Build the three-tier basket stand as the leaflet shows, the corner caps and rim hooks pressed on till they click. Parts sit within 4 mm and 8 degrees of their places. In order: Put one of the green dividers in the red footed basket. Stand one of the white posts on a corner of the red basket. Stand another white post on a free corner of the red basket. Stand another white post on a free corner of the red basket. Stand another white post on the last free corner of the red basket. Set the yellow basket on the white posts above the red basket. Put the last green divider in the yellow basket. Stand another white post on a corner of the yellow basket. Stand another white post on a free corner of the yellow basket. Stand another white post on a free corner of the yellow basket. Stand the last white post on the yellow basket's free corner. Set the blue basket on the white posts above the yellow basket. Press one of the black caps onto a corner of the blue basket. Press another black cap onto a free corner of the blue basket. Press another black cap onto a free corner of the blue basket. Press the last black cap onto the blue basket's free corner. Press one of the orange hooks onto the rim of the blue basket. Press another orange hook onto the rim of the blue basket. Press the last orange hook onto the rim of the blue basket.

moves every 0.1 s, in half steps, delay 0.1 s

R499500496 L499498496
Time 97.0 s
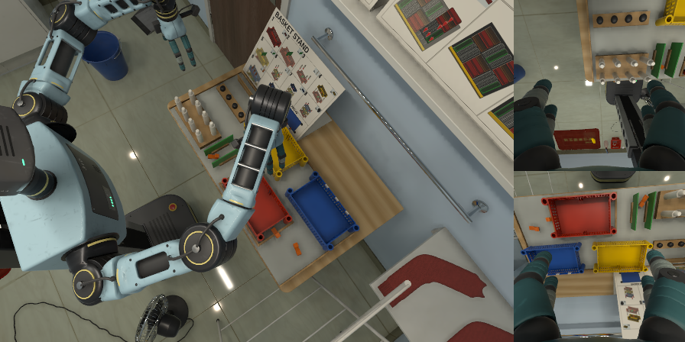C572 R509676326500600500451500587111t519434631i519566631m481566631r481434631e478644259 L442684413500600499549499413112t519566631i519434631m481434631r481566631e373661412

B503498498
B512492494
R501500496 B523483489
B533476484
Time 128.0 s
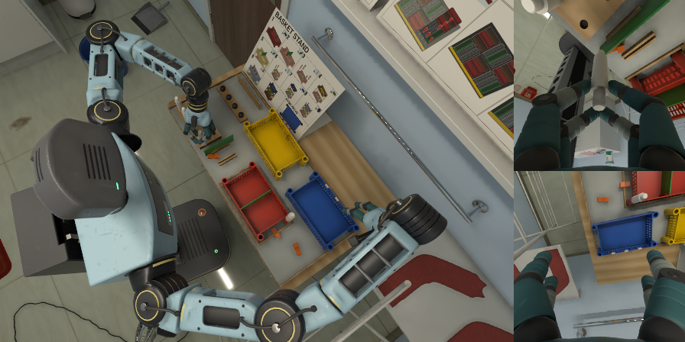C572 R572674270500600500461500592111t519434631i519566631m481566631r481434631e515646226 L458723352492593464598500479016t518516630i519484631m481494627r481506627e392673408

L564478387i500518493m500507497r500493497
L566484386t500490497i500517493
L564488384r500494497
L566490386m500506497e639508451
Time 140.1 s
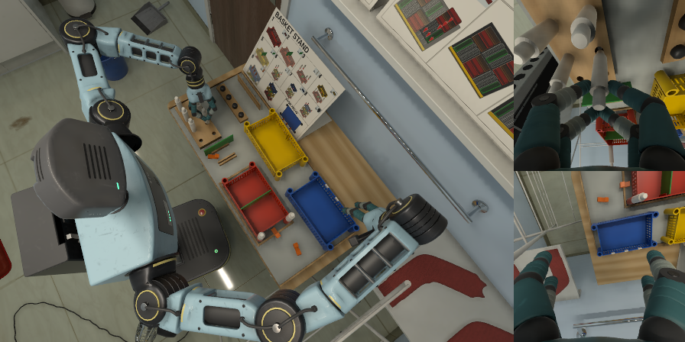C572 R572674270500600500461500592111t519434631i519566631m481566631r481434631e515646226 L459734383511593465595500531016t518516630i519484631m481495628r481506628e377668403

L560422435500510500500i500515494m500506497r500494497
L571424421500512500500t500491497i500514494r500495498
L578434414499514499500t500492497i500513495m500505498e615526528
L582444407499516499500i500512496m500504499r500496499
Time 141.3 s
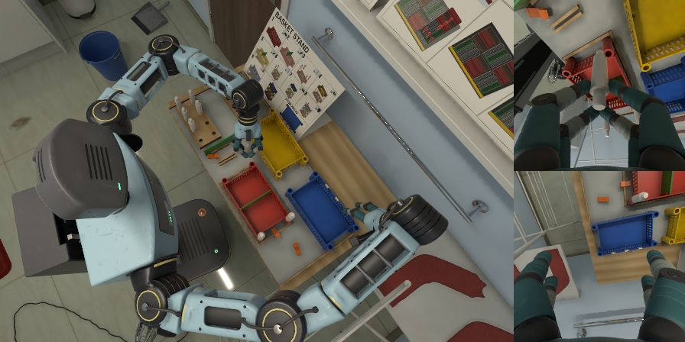C572 R572674269500600500461500592111t519434631i519566631m481566631r481434631e515646225 L500717338501593463600501506017t518517631i519484631m481493628r481507629e435679402

L515534481t500492498i500512496m500505498r500495498
L503520494
Lm500504498r500496498
L499502501t500494498i500510496m500502499r500498499
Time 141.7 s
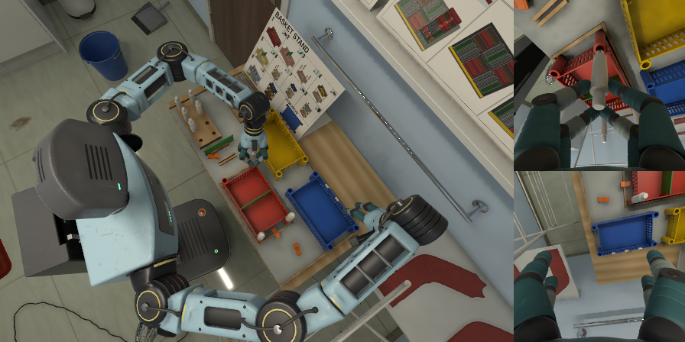C572 R572674269500600500461500592111t519434631i519566631m481566631r481434631e515646225 L503722334501593463600500505017t518516631i519484631m481494628r481507629e440681399

Li500509497m500501500r500500499
Lt500496498i500508497m500499500r500501500
Li500507497
Lt500496499
L496500501t500493498i500510496m500503499r500497499
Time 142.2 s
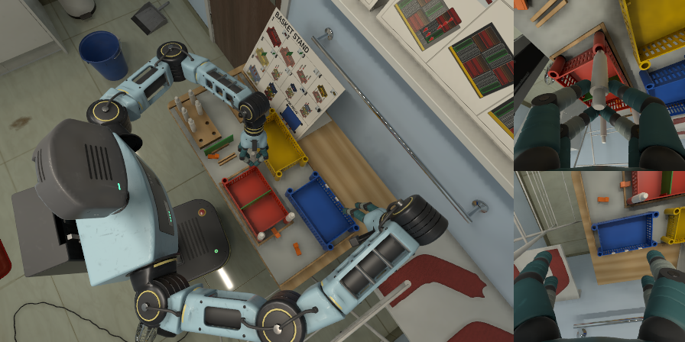C572 R572674269500600500461500592111t519434631i519566631m481566631r481434631e515646225 L503722335502593463600500505017t518517631i519483631m481493629r481508629e440681399

Lt500490497i500515494m500508497r500492497
hold
Lm500506497r500494497
L497498500t500492497i500513495m500504498r500496498
Lt500493498i500512496m500503499r500497499
Lt500494498i500511496m500502499r500498499
L497502500
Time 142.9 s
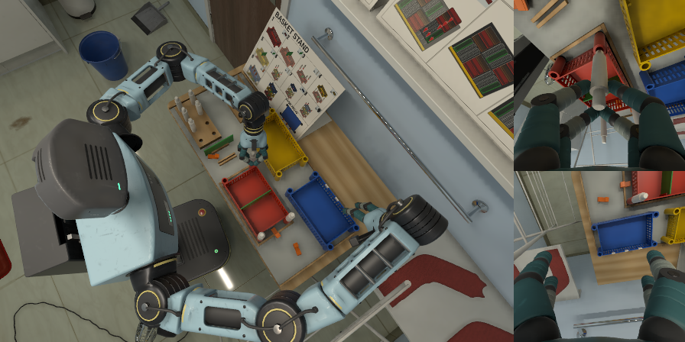C572 R572674269500600500461500592111t519434631i519566631m481566631r481434631e515646225 L503722335502593463600500505017t518516631i519483631m481494628r481507628e440681399

L497504500t500494498i500510497m500501499r500499499
L497508500i500509497
L497512500
L497514500i500510496
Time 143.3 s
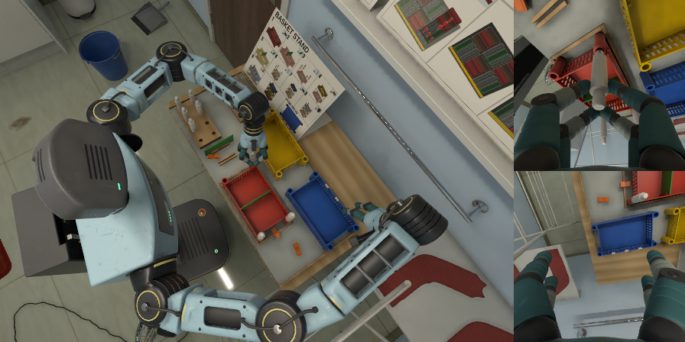C572 R572674269500600500461500592111t519434631i519566631m481566631r481434631e515646225 L503723335502593463600500505017t518516631i519483631m481494628r481508628e440682399

L497514500i500511496m500503499r500497499
L497512500t500493498i500512496
L497512500r500496499
L497512500r500497499
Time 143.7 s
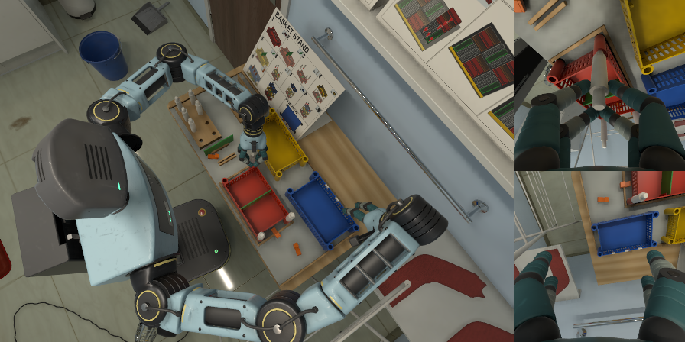C572 R572674269500600500461500592111t519434631i519566631m481566631r481434631e515646225 L503726335502593463600500505017t518516631i519483631m481494628r481507628e439683399

L497512500e500500500
L499512499t500494498i500510497m500502499r500498499e504496499
L499512499i500509497m500501500r500499500e501502499
L497508500t500495498e503504497
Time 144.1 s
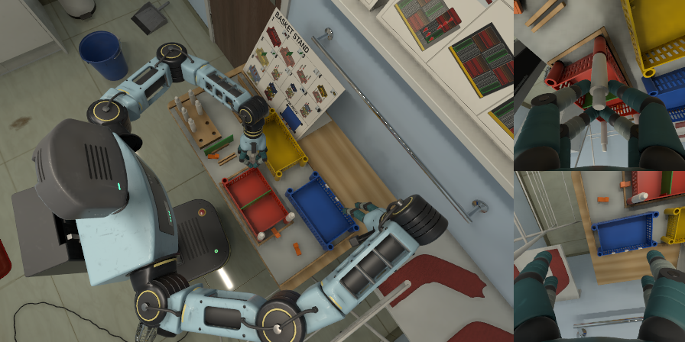C572 R572674269500600500461500592111t519434631i519566631m481566631r481434631e515646225 L503728335502593463600500505017t518516631i519483631m481494628r481507628e439683399

Li500509497e501502499
Lm500501500r500499500
hold
Lm500502499r500498499
Lt500495499i500508498
Lt500498500i500503500m500501500r500499500
Lt500501500i500499500m500499500r500501500
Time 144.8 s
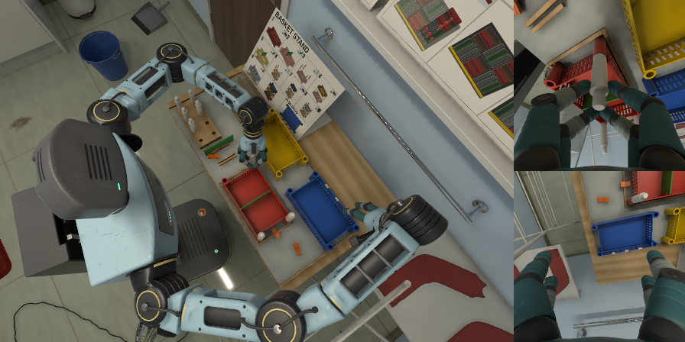C572 R572674269500600500461500592111t519434631i519566631m481566631r481434631e515646225 L503729335502593463600500505017t518516631i519483631m481493629r481507629e439683399

Lt500503500i500497500m500496501r500504501
Lt500505499i500495499m500494500r500506500
Lt500509500i500491500m500486501r500513501
Lt500505500i500495500m500487501r500512501
Lm500489501r500510501
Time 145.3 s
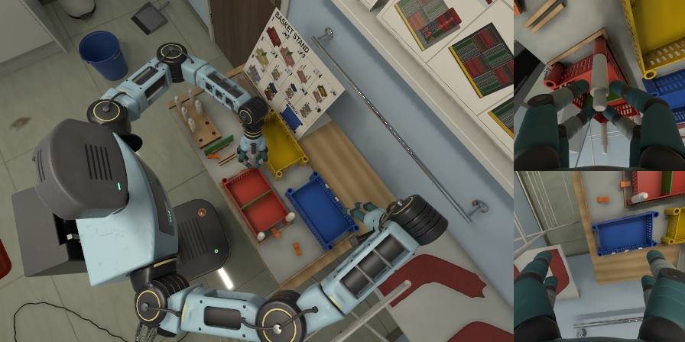C572 R572674269500600500461500592111t519434631i519566631m481566631r481434631e515646225 L503729335502593463600500505027t518522631i519478631m481487629r481513629e439683399

Lm500494501r500506501
L499486499
L497470500
L497452500
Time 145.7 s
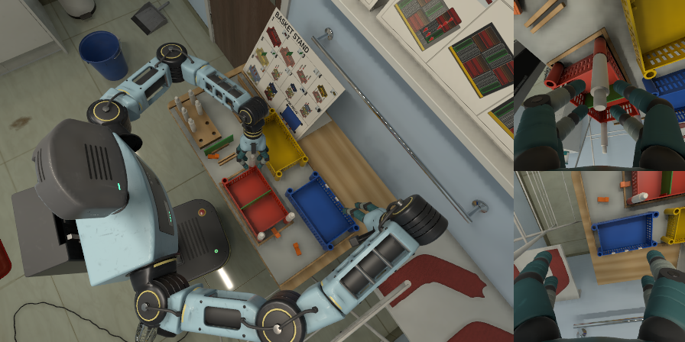C572 R572674269500600500461500592111t519434631i519566631m481566631r481434631e515646225 L503729335502593463600500505033t518524631i519476631m481477631r481523631e439683399

L493442504m500499500r500501500
L471438519500504500500
L441442538500506500500
L413452555500510500500
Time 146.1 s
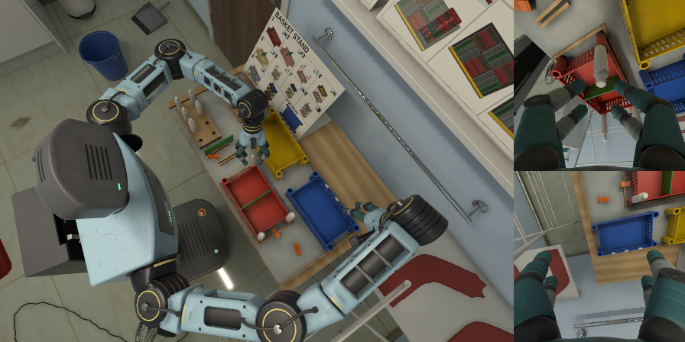C572 R572674269500600500461500592111t519434631i519566631m481566631r481434631e515646225 L502719336502593463600500505033t518524631i519476631m481476631r481524631e438679400

L397462567500512503500
L388476573500514503500
L385490576500514503500
L385508576500516503500
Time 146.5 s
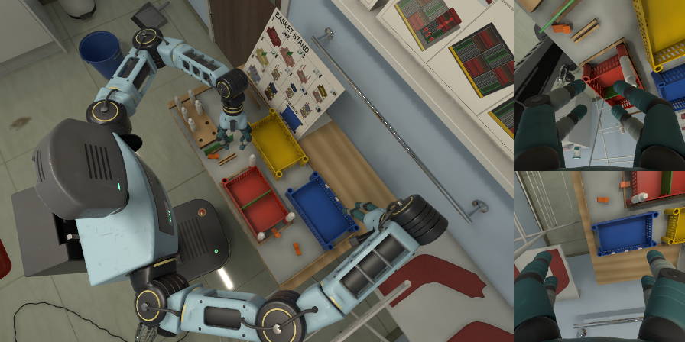C572 R572674270500600500461500592111t519434631i519566631m481566631r481434631e515646225 L485712347500593463600499498033t518524631i519476631m481476631r481524631e421676407

L385520576500516503500
L388534573500516503500
L391546570500516503500
L395558565500516503500
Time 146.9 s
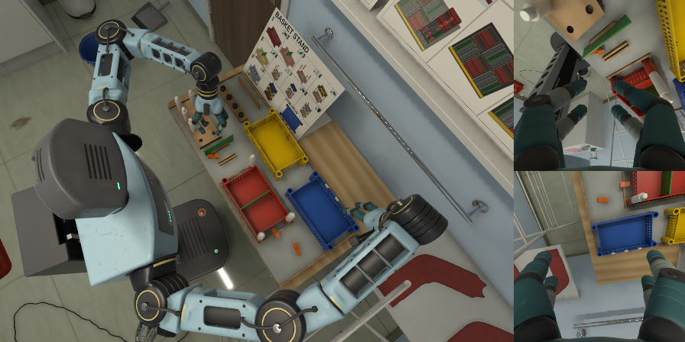C572 R572674270500600500461500592111t519434631i519566631m481566631r481434631e515646226 L465715361497593463599499490033t518524631i519476631m481476631r481524631e395673409

L402564561500514503500
L417566551500512503500
L437562539501508501500
L464562523
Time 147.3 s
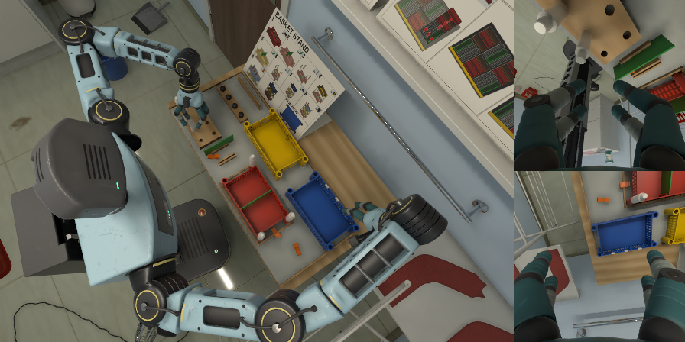C572 R572674270500600500461500592111t519434631i519566631m481566631r481434631e515646226 L448726373493592462598499481033t518524631i519476631m481476631r481524631e376667403

L483564509
L494558500
L497544497
L499524499
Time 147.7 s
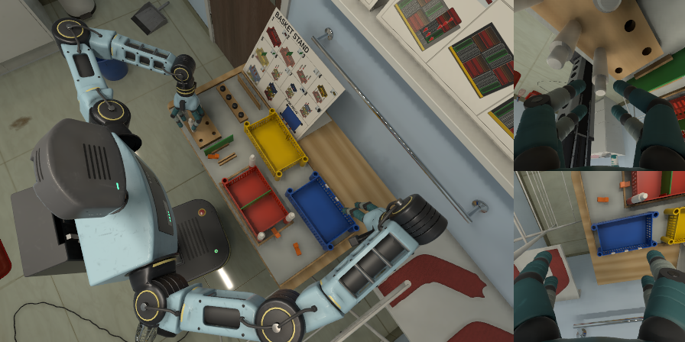C572 R572674270500600500461500592111t519434631i519566631m481566631r481434631e515646226 L443737376492592463598500479033t518524631i519476631m481476631r481524631e374666402

hold
hold
hold
L499500499
